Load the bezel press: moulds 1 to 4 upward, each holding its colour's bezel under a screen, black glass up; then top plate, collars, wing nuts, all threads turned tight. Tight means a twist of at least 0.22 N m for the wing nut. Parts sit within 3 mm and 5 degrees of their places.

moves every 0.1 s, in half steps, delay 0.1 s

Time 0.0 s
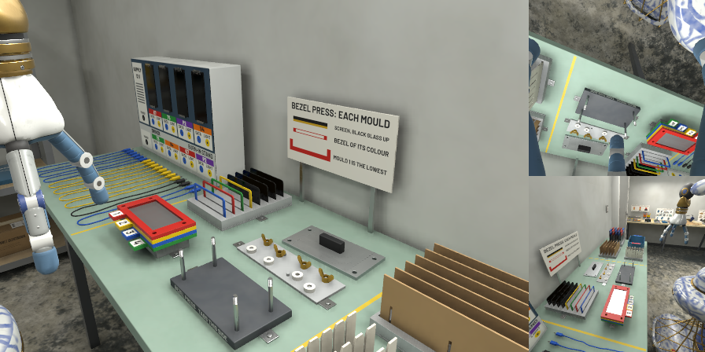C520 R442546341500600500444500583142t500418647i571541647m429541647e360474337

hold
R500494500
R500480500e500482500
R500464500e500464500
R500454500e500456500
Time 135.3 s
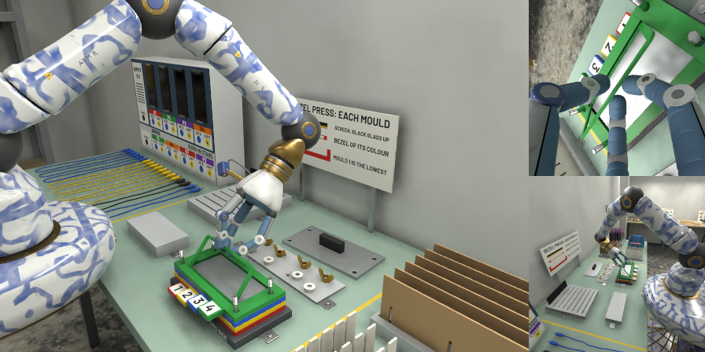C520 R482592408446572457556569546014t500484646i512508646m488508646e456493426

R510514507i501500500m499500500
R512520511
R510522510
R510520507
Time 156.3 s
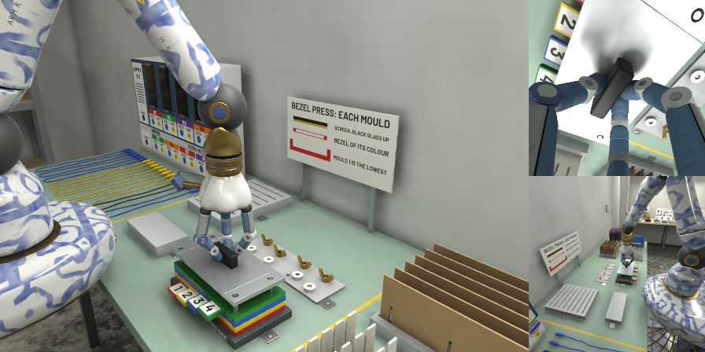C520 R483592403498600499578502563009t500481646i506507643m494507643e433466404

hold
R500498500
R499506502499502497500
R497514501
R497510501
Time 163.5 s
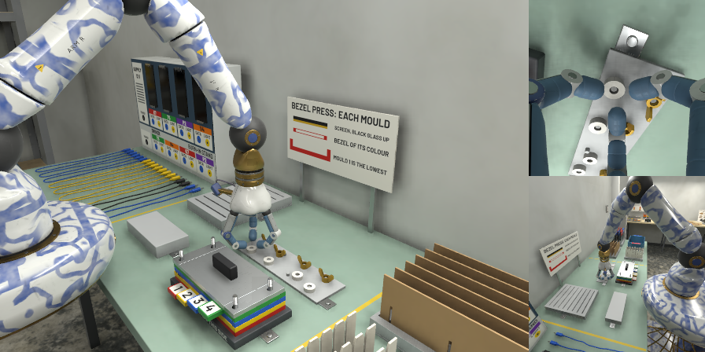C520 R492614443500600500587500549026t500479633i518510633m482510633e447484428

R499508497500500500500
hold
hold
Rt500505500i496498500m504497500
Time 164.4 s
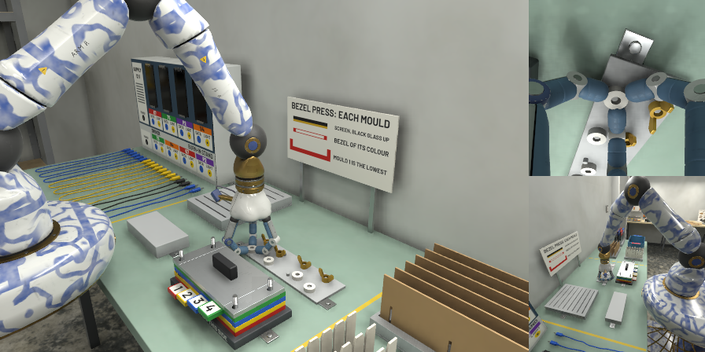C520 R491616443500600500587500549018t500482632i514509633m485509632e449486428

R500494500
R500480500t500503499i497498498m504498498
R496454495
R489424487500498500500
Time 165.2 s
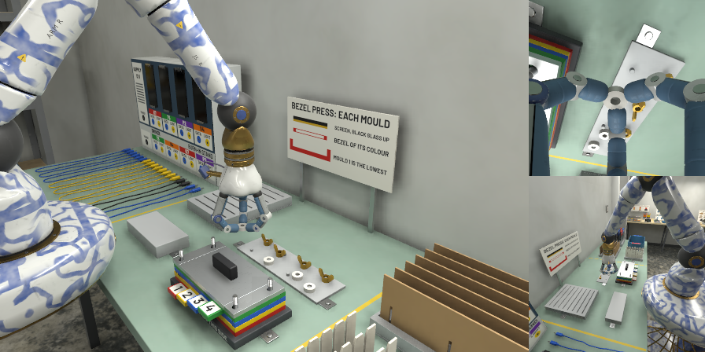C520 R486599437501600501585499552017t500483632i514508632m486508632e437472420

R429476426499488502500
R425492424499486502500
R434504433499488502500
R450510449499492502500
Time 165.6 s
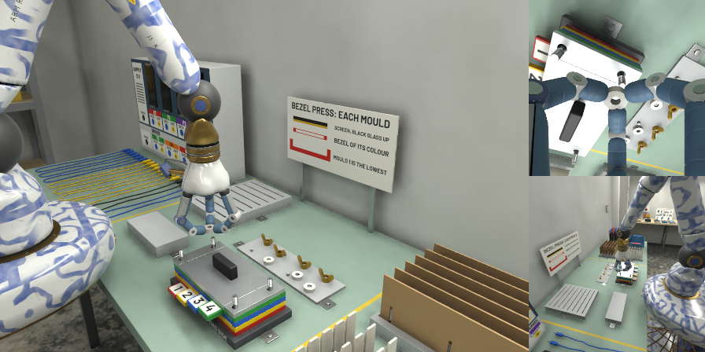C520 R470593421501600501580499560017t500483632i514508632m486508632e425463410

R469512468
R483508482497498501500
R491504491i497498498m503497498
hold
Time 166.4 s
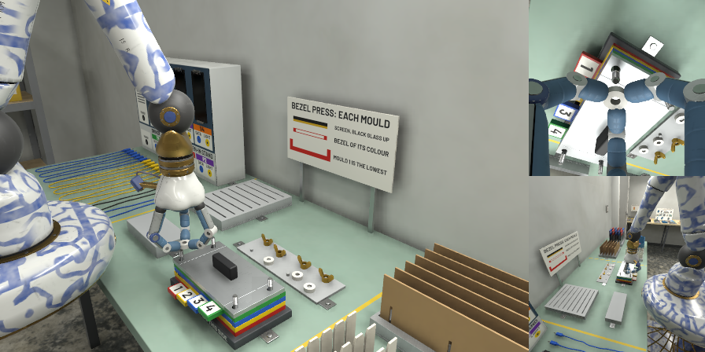C520 R462595413500600500577500563017t500483632i514508632m486508632e423462406

R488508505
R494508503
R497508501
R498508499
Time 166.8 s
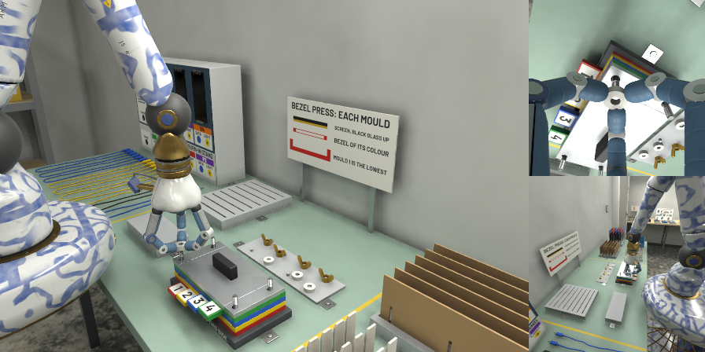C520 R460597414499600499577501563017t500483632i514508632m486508632e423462407

R500510500
R500512500
R500514500
R500516500
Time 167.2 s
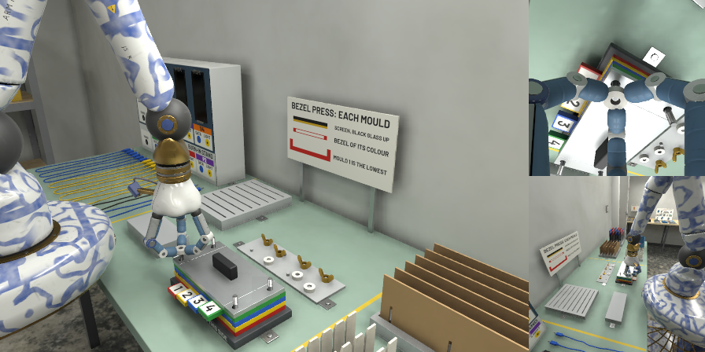C520 R460599414499600499577501563017t500483632i514508632m486508632e426463408

R500514500
R500514500
hold
hold
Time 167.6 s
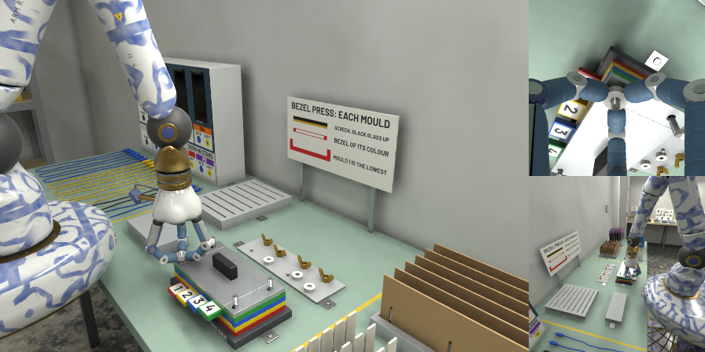C520 R460603414499600499578501563017t500483632i514508632m486508632e429465409

hold
Ri498499499m502497499
Rt500501500i499500500m501499500
Rt500499500i501500500m500501500
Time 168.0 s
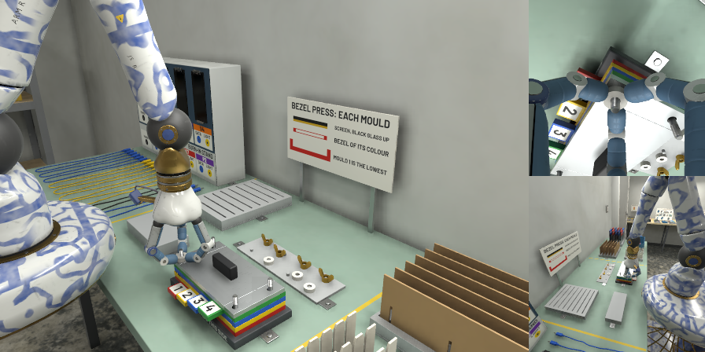C520 R460603414499600499577501563017t500483632i514508632m486508632e429465409

Rt500498500i501501500m499501500
Ri502501499m498501499
Rt500498500i502501500
hold
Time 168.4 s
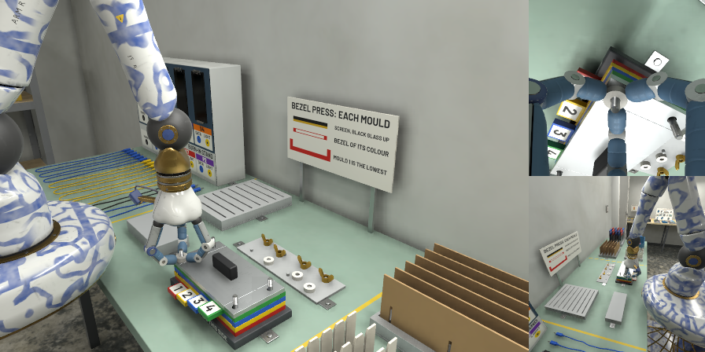C520 R460603414499600499577501563021t500481632i515509632m484509632e429465409

Ri502501501m499501501
R502494501m499501501
R510460503m499501501
R524428510
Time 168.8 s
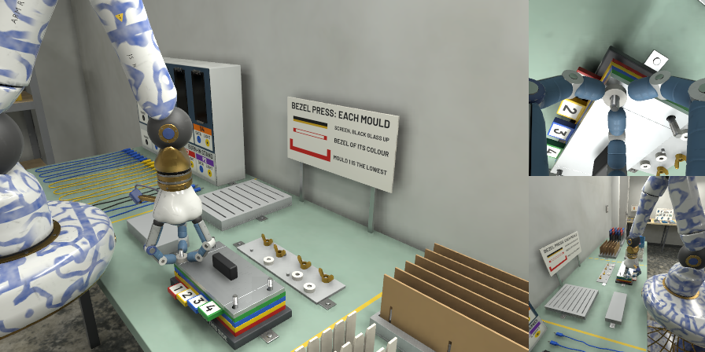C520 R460602414499600499577501563024t500479633i517510632m483510632e429465409

R548436521
R573464532m499500500
R590498539
R592520540
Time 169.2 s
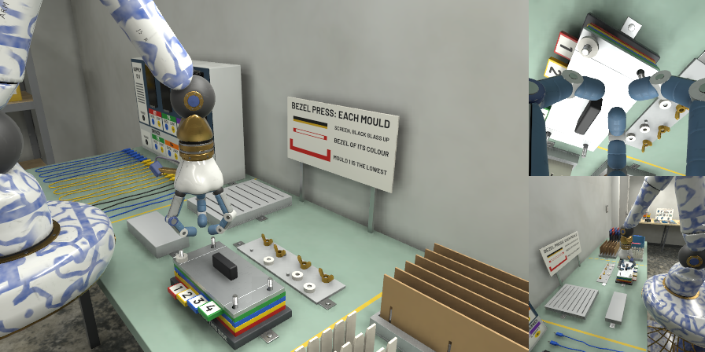C520 R472590419499600499578501563025t500479633i518510632m482510633e423462408

R592530540501498498500
R590534539
R580550533
R568564529
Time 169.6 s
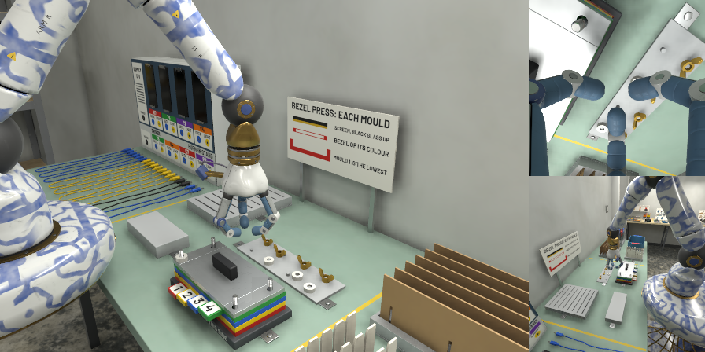C520 R492597427499600499577501564025t500479633i518510632m482510633e438471414

R548558521e549552524
R527544512e530536516
R513526505502500496500e517520507
R506514501e508508502
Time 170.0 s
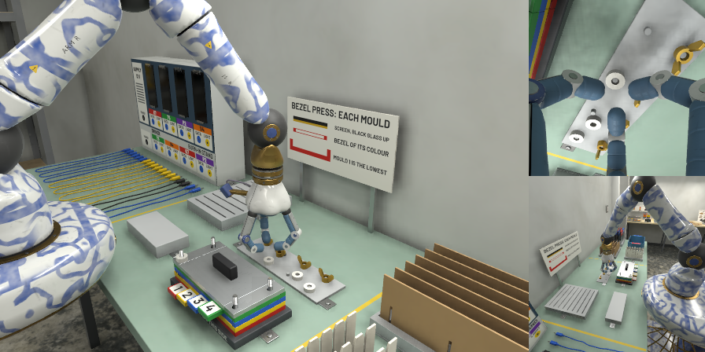C520 R500608431499600499577501564025t500479633i518510632m482510633e449483419

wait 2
R500500500
hold
R500504500
R499522497
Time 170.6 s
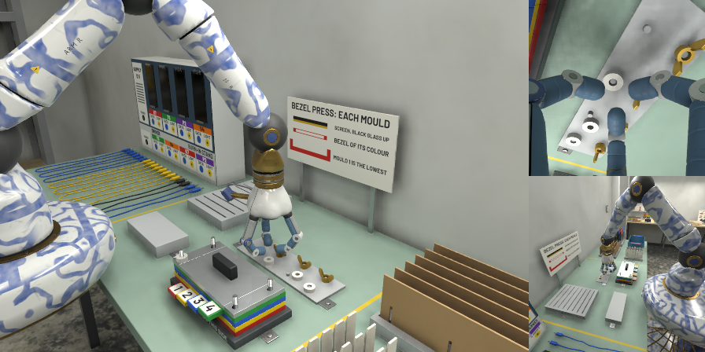C520 R501609431500600500577500564025t500479633i518510632m482510633e451484420

R499540497
R501536498
R500520500
R498508499
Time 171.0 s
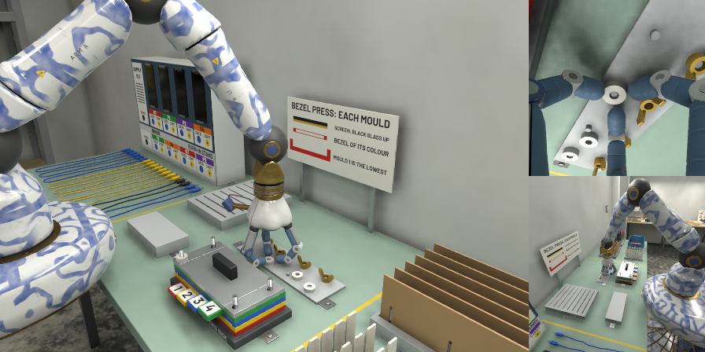C520 R501616431500600500577500564025t500479633i518510632m482510633e454487420

hold
hold
Rt500505501i496498501m504498501
Rt500505500
Rt500499500i496498500
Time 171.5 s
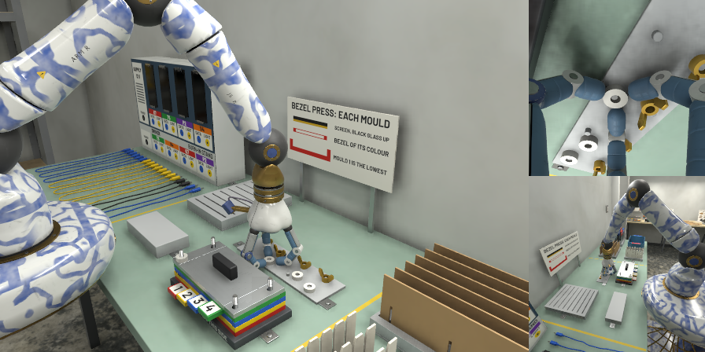C520 R501617431500600500577500564023t500480632i517510632m483510632e454488420

Rt500498500i500499500m504498500
Rt500502499i498498499m502499499
Rt500505498i496498498m503499498
R499496502
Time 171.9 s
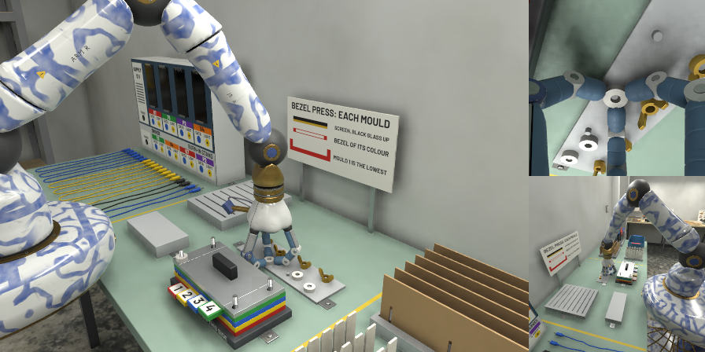C520 R501616431500600500577500564019t500481632i515508632m486508632e454488420

R499486502m503498498
R496460500i496497497
R490430497t500503499i497497498m502499499
R469420490
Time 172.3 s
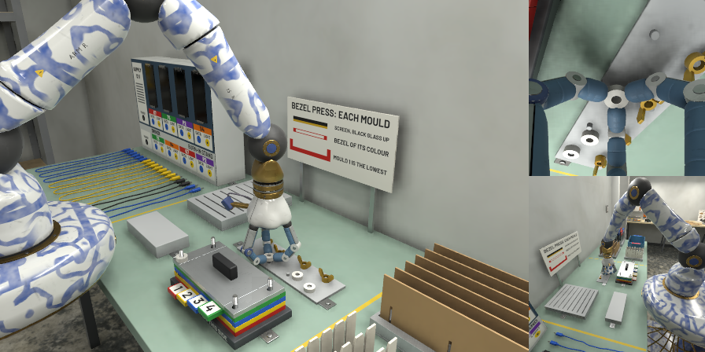C520 R501613431500600500577500564017t500482632i514508632m486508632e452485420

R437434482m503498498
R419452477i496497498
R416464476
R425478478
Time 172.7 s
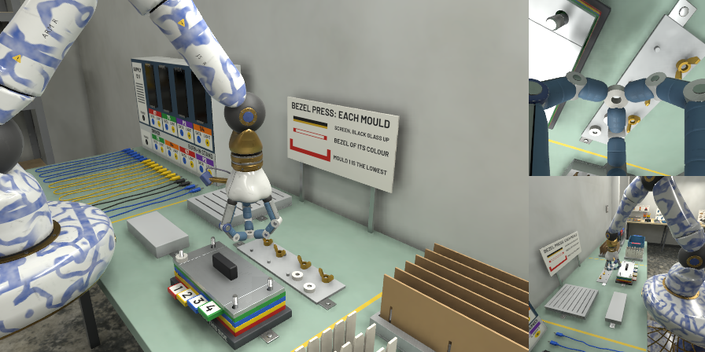C520 R489598428501600500577499564017t500482632i514508632m486508632e439472416

R445492484
R464500490
R482500495
R492500498
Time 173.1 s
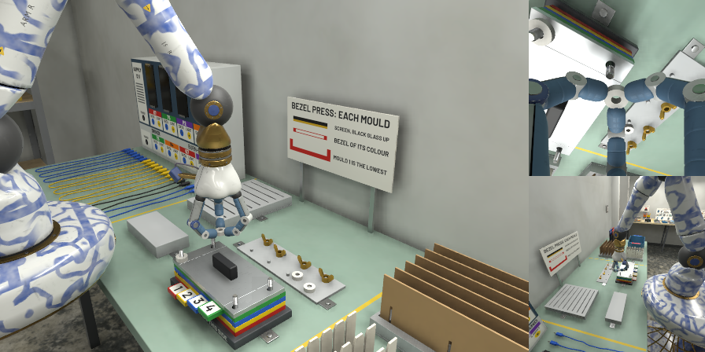C520 R477596424501600500577499564017t500482633i514508632m486507632e431466413

R498500499
hold
hold
hold
R493502501501500503500
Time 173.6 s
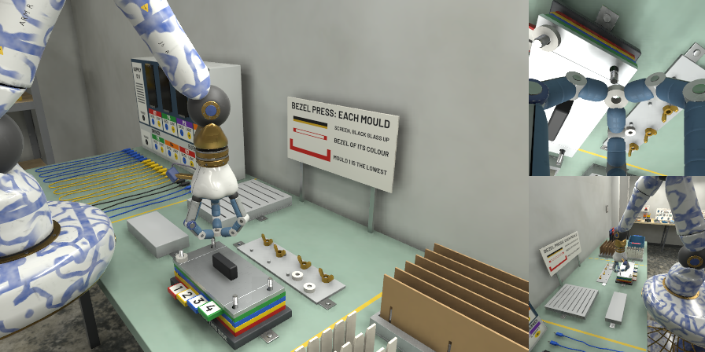C520 R476596424500600500577500564017t500482633i514508632m486507632e430466413

R486504501
R488506501501500503500
R495506502
R497506501
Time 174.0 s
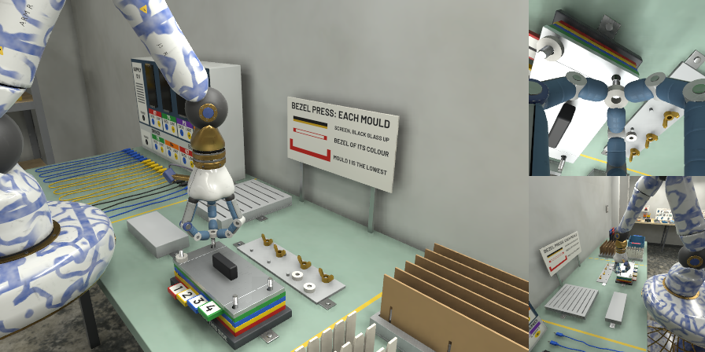C520 R474597424498600501577501564017t500482633i514508632m486507632e430466412

R498508499
R500510500t500504498i497496497
R500514500
R500516500
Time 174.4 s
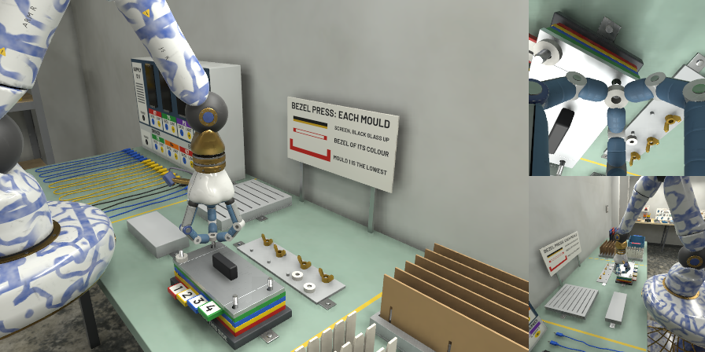C520 R474599424498600501577501564017t500482632i514508632m486507632e432467413

R500516500
R500514500
R500512500
R500508500
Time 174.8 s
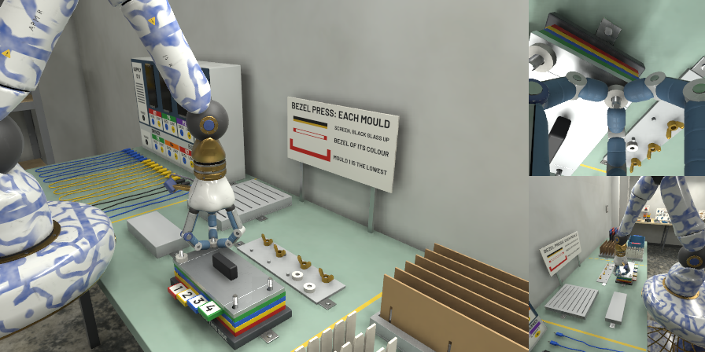C520 R474602424498600500577501564017t500482632i514508632m486507632e434469414

hold
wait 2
Rt500502499i498498499m501499499
Rt500501500i499500500m501500500
Rt500499500i501500500m499500500
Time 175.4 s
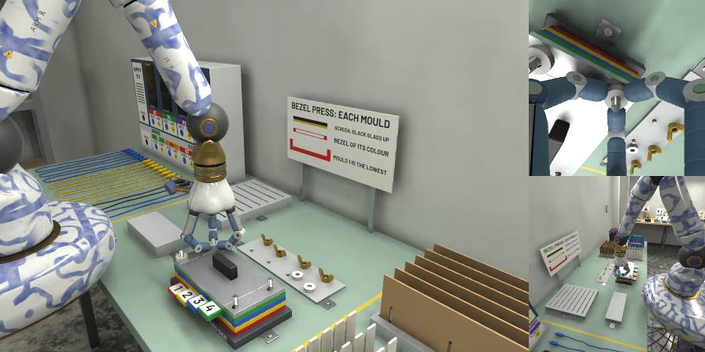C520 R474603424498600501577501564017t500482632i514508632m486508632e435469414

Rt500498500i502501500m498501500
Rt500497500m498501500
Ri502501500m498501500
Rm498501500
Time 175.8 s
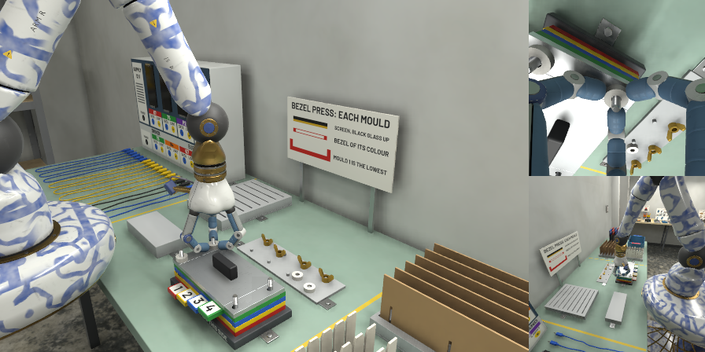C520 R474603424498600501577501564021t500480633i516509633m484508632e435469414

Rm498501500
R508480498500502500500i501501500m499501500
R523444492m499501500
R548440482500506500500
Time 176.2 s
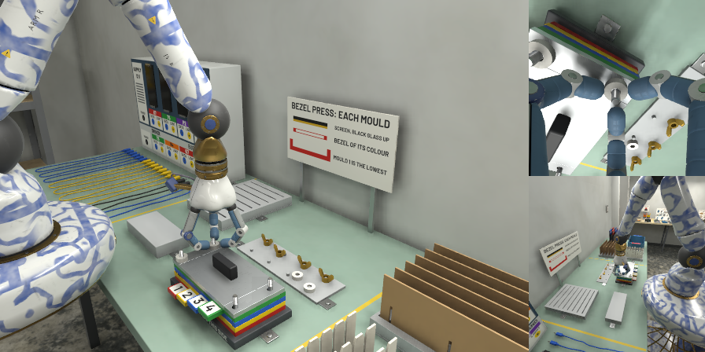C520 R475600424498600501577501563025t500479633i518510633m482510632e434469414

R573470473500508500500
R594504468498510499500
R599520467498510499500
R596526465501510498500
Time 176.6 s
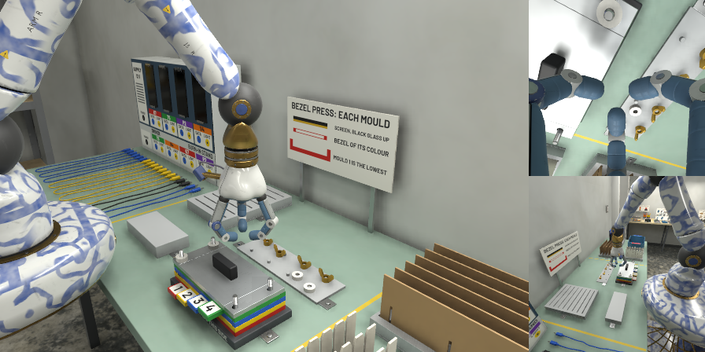C520 R491595418498600500581501558026t500478633i518510633m482510632e437470411

R596530465501510498500
R592536467499510497500
R583546472499510497500
R565546476499508497500
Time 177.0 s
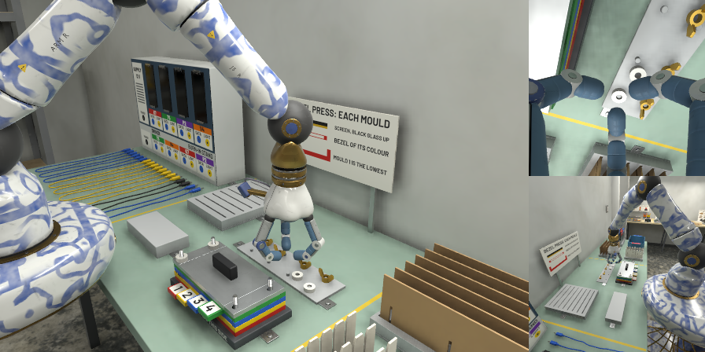C520 R511602411498600500585501552026t500478633i518510633m482510632e451481409

R542540484
R524526493499502497500
R513514498
R505504498
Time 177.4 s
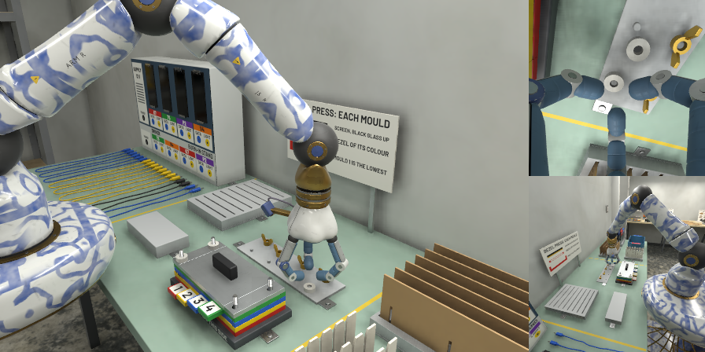C520 R520609408499600500587501550026t500478633i518510633m482510632e460491408

R501502498501500498500
hold
hold
hold
R497522501
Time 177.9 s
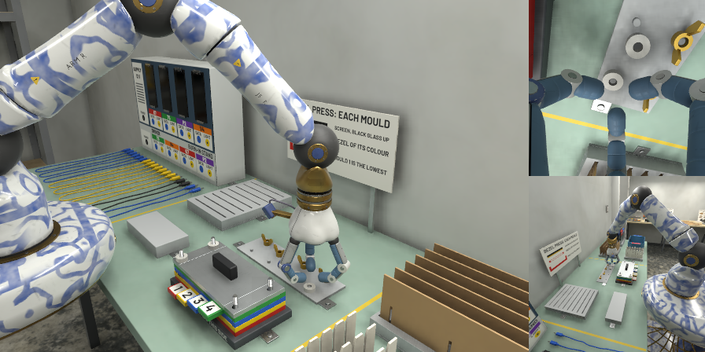C520 R520610408500600500587500550026t500478633i518510633m482510632e460492408

R496542498
R498536499
R498520499
hold
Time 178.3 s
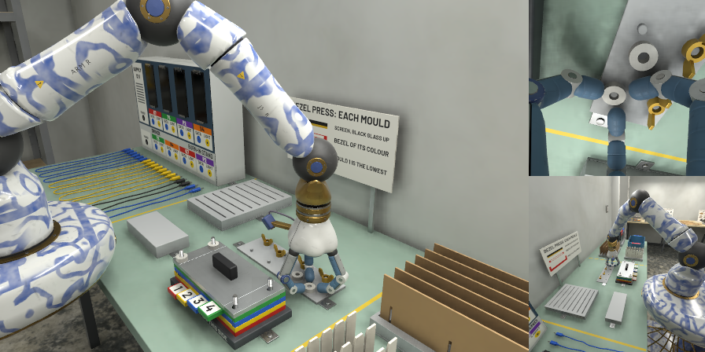C520 R520616408499600500587500550026t500478633i518510633m482510632e463495408

hold
hold
Rt500505500i496498500m504498500
hold
Ri496498500
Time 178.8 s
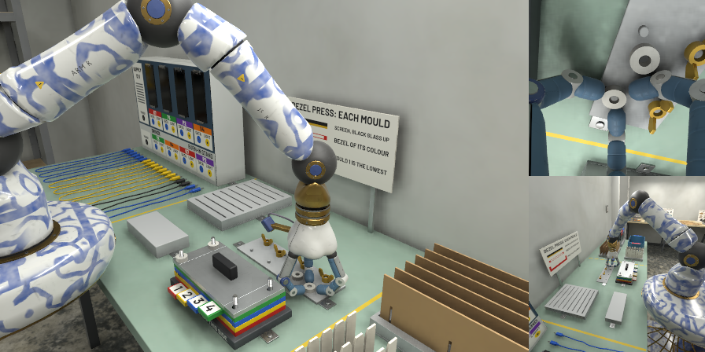C520 R520616407500600500587500550024t500480632i517510632m483510632e463495408

Rt500498500i496498500m504498500
Rt500500499i499499499m501499499
Rt500503498i497498497m503498497
R500494500i497498498m503499498
R500478500m503498499
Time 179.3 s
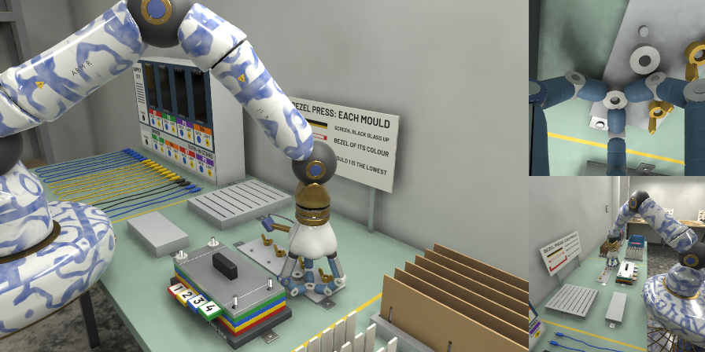C520 R520617407500600500587500550018t500482632i514508632m486508631e463496408

R496452495
R485422485500498500500
R469412470500496500500m503498498
R448424449500492500500
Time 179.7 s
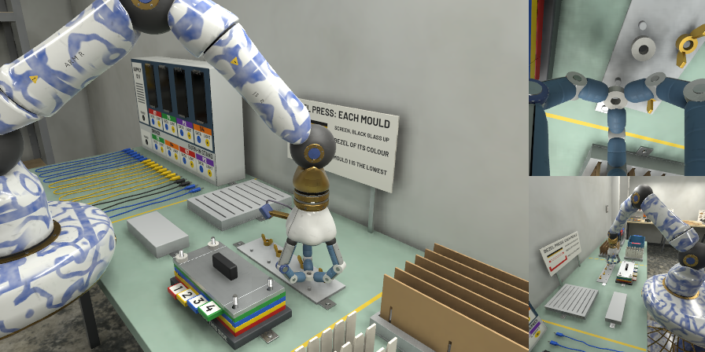C520 R518607406500600500587500550017t500483632i514508632m486508632e458489407

R434446433499488502500
R427462425499486502500
R426480427499486502500
R427498429499488502500
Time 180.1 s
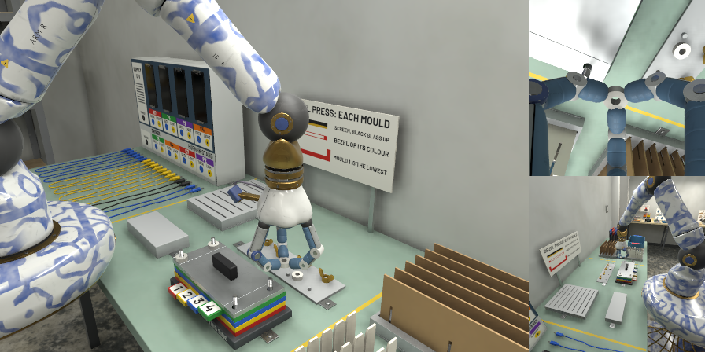C520 R505594393501600500583499556017t500483632i514508632m486508632e446475399

R439508440499490502500
R457510457499492502500
R475510475
R489506487
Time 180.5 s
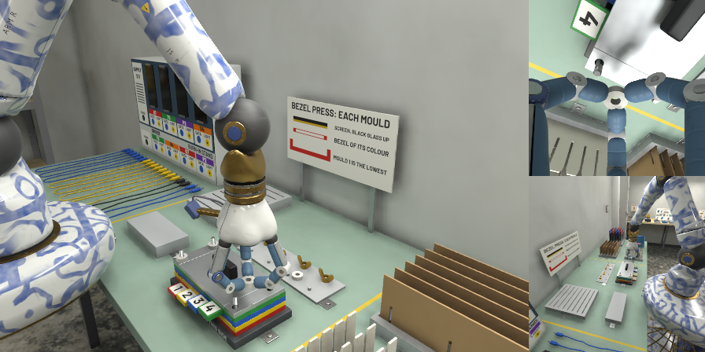C520 R492595380500600500578500563017t500483632i514508632m486508632e440470392

R496502495500500500500
hold
hold
R491502500
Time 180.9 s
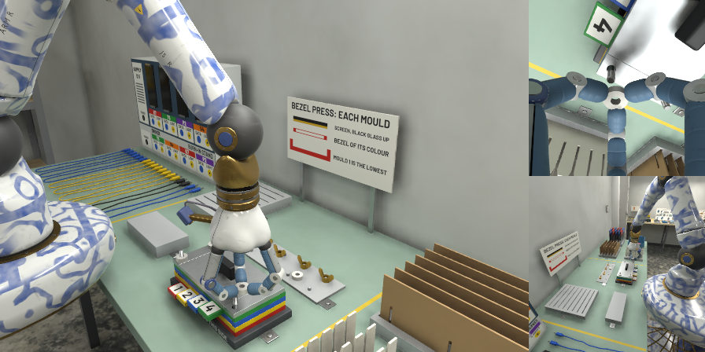C520 R491595379500600500577500563017t500483632i514508632m486508632e440470391

R483504498502500501500
R485506499
R491506500
R496508500
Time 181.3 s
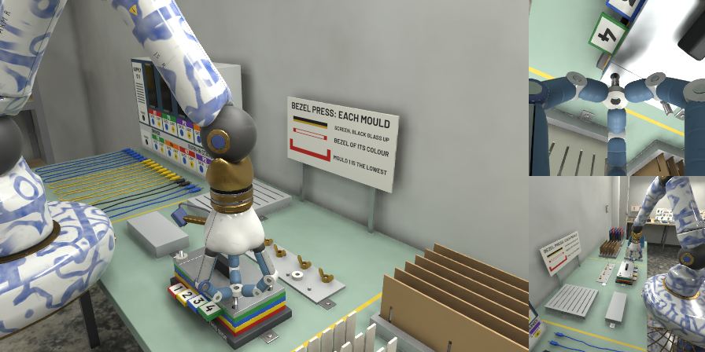C520 R488596378500600501577500563017t500483632i514508632m486508632e439470391

R498508499
R500510500
R500512500
R500516500
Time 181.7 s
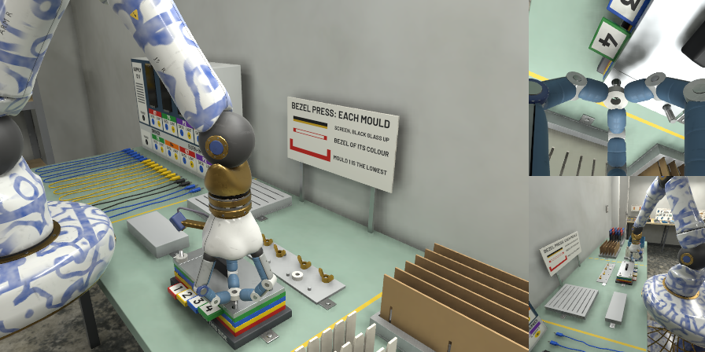C520 R488598378500600501577500563017t500483632i514508632m486508632e440471390

R500516500
R500514500
R500512500
R500508500
